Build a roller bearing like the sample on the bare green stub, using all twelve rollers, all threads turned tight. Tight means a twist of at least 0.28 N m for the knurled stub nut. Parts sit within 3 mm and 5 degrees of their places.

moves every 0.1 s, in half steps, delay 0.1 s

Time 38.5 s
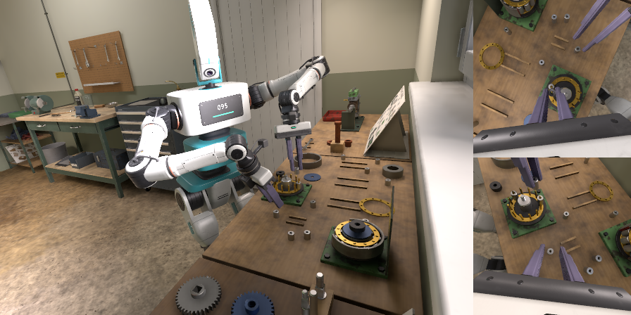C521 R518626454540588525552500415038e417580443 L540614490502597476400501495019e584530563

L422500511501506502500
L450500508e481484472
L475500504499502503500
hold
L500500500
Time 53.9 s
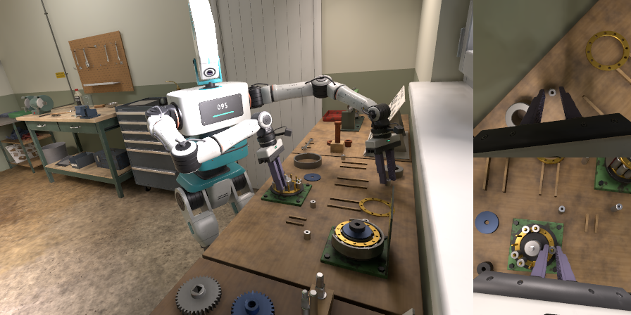C521 R528628482521597488449500414019e451575451 L630637489510597478409500459038e590552568

R500502500500500500510 L502500499500500500462
R500502500500500500508
hold
hold
hold
hold
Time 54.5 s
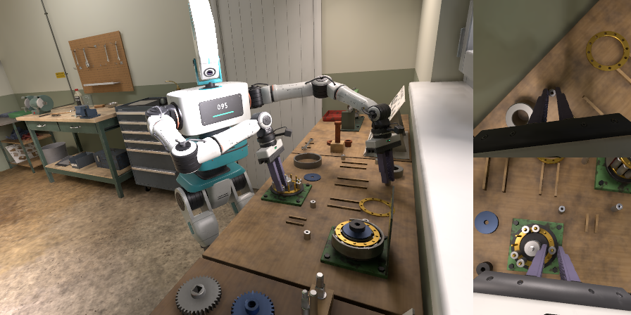C521 R528629482521597488449500414029e451575451 L631637489510597478409500459019e590552568

hold
hold
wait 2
R500480500 L500480500
R501460497500498500500 L496458500
R503450476500492500500 L475438499
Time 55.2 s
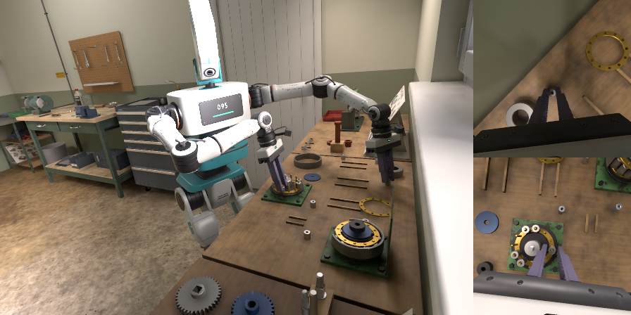C521 R528627482521597488449500414027e451574451 L631635488510597478409500459019e590552568

R507454449500486500511 L447434498
R514476414500478500500 L410450497500498500500
R518504391500472500500 L384472497501496502500e497462529
R519520380500470500500 L375484497501496502500e495466516
R519522380500468500500 L372484497e494472505
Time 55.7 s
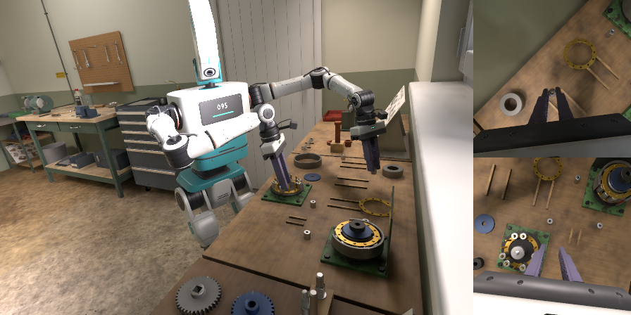C521 R531619465522597491463500407038e446569448 L613622488511597478409501458019e590542575

R521520379499468498500 L370486498501498502500e493474495
R521520381499470498500 L370486498501496502500e491474482
R520520386499472498500 L372484497501496502500e488472472
R517518399499474498500 L371484495e483470464
R512514424497480499500 L371484495501498502500e478466453
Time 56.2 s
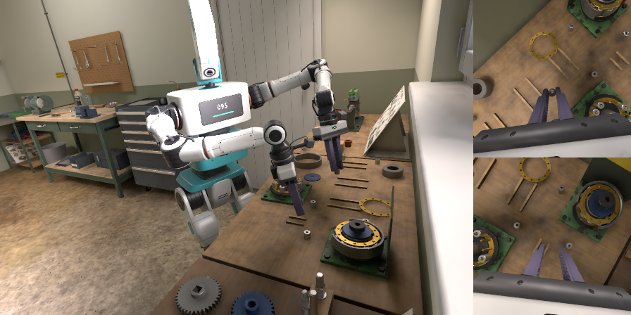C521 R535625433523597499491501400038e447568448 L578618487512597478411501455019e588534573

R508510451497486499500 L372486497501496502500
R506504477 L370488498501496502500
L372492497
L379494497501498502500
L391496498499496503500e452476435
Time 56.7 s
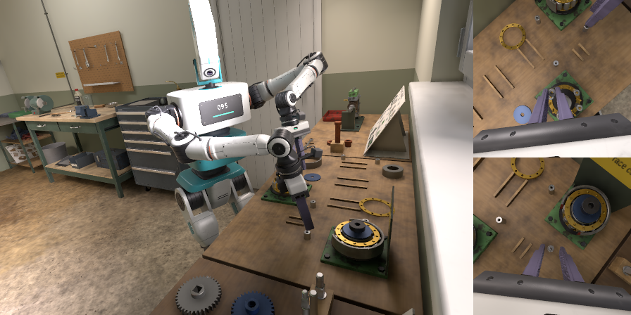C521 R537627421524597501503501400038e453567451 L543614487512597479412501453019e579526557

L418498498e458480450
L445500499
L475500499
L493500499
hold
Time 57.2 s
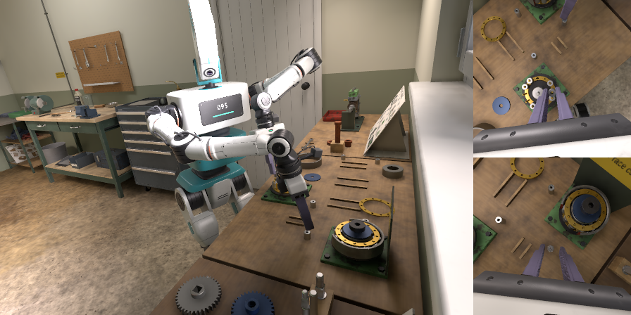C521 R537627421524597501502500400038e453567451 L524614486512597479413500451019e570521545

hold
hold
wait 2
R499520503 L500518500
R497540506 L501536502
R497548504 L501536502
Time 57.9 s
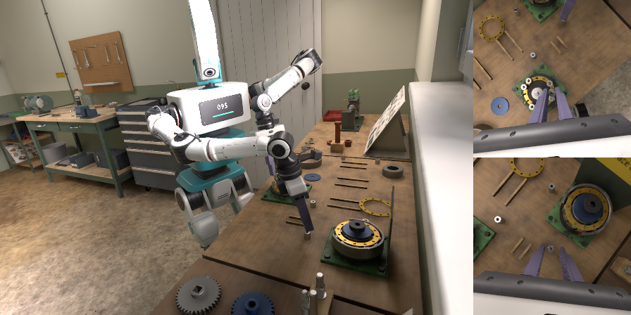C521 R537630422524597501502500400038e453568451 L523616486511597479413500451019e570522545

R498540501499500498500 L500528500
R501522502 L500526500
R498508501 L500530500
L500534500
L500532500
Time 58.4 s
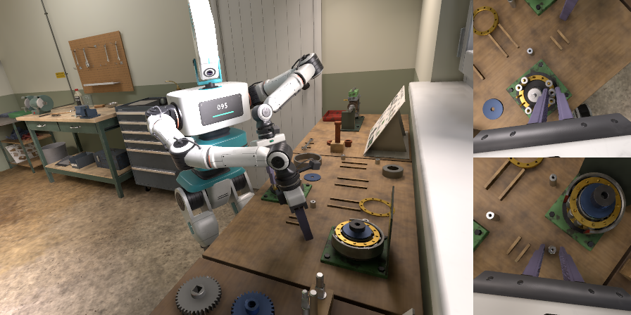C521 R537637422524597500502500400038e451572451 L523625487511597479413500451019e571527541

L500520500
hold
hold
R502500499500500500462 L502502499500500500510
L502502499500500500508
hold
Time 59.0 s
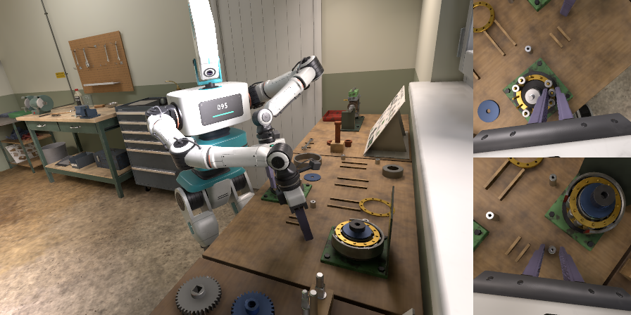C521 R537637422524597500502500400038e451572451 L523628486512597479413500451019e570529540

hold
hold
L500500500
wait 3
R500482500 L500480500
R499462503 L504460503500502500500
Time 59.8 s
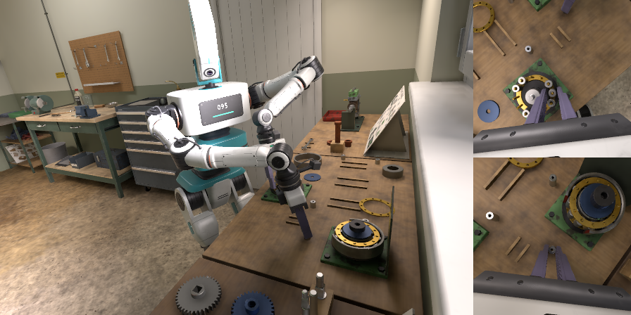C521 R537637422524597500502500400018e451572451 L524629486512597479413500451027e571529540

R499440519 L526448511502506499500e518474543
R497432542 L552448522503512501511e534478570
R496444574 L582466536505520502500e554498596
R495466604501502502500 L603490546506526503500e563524612
R494478618 L612504550506526503500e555534614
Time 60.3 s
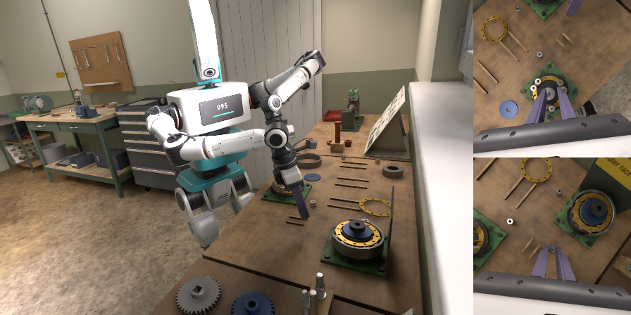C521 R536622431525597500502499400018e447567448 L534617491509597479409500459027e578525555

R493480621503502501500 L613506549507526501500e540534608
R493480621503502501500 L613508547507528501500e528538598
R493480621503502501500 L613512549507528501500e519540589
R495480613 L613512549508528498500
R495482599501502502500 L612512550508528498500
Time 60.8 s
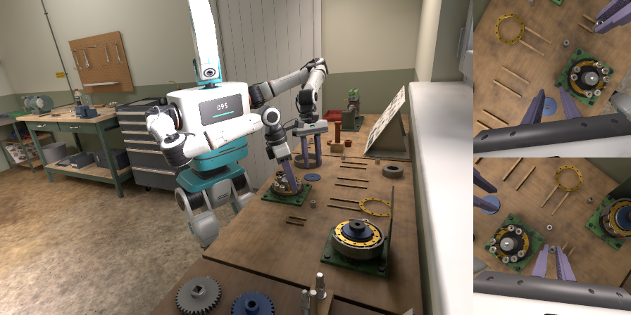C521 R535617463525597499500499400018e446567448 L565619504502599484401499484038e589535584

R496488574 L613514549506528499500
R498494548 L615514548506528499500
R499498523503500501500 L615512548508528498500
L614512547507528496500
L614512547507528496500
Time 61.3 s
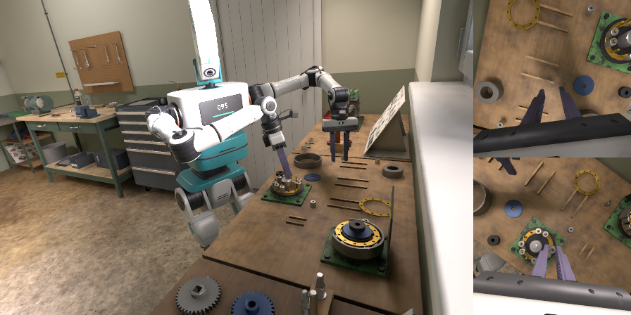C521 R534614480524597499498499400018e452566450 L596622518498599490400499510038e590544598

L615512548507528496500
L615512548507528496500
L614512547506528495500
L608512543506526495500
L597510540506524495500
